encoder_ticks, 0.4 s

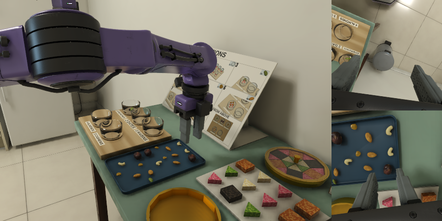R joints 111 51 54 69 82 92 -97, 592 -415 81, 0 0 -100, 99 -14 0, 35. L joints 154 14 38 88 3 -95 65, 492 108 303, 0 0 -100, 0 100 0, 94. Torso joints 682. Base. Camera 138 -781 413, 63 66 -41, 73 -68 3
3313,2626,2662,2835,2984,3097,941,35,3805,2202,2475,3046,2081,962,2789,94,682,0,0,2048

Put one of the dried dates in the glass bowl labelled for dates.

3308,2632,2660,2836,2980,3086,957,35,3805,2201,2475,3045,2081,962,2789,94,682,0,0,2048
